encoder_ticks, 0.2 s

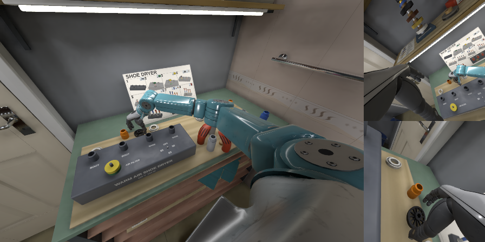R joints 76 35 -69 74 63 -56 13, 650 -195 40, 0 0 -100, 91 42 0, 75, tips 15 2 124, 21 92 126, 4 93 126. L joints 155 -13 -76 43 -84 110 -121, 402 -79 548, 0 0 -100, -100 0 0, 96, tips 15 12 123, 21 -106 124, 4 -106 125. Torso joints 279. Base. Camera 142 -57 494, 57 -51 -64, -67 -74 0
2908,2447,1265,2893,2760,1416,2191,75,15,2,124,21,92,126,4,93,126,3807,1899,1178,2532,1097,3295,671,96,15,12,123,21,-106,124,4,-106,125,279,0,0,2048

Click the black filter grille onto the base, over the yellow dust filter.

2893,2442,1263,2882,2752,1434,2187,69,15,6,124,21,90,126,4,90,125,3807,1899,1178,2532,1097,3295,671,96,15,12,123,21,-106,124,4,-106,125,279,0,0,2048
